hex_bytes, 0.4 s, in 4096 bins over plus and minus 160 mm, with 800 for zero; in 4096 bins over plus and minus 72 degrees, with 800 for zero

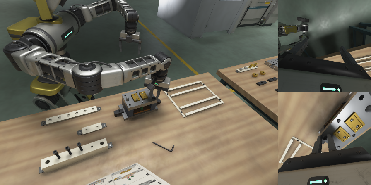R 116 519 502, 0 100 0, -97 0 25, 19. L -23 470 855, 0 100 0, 99 0 -15, 106. Base. Camera 627, 5 70 71, 100 -8 0

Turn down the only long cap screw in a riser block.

7FC7FC7FF7FD7FB252D36800800800800800800096800800800
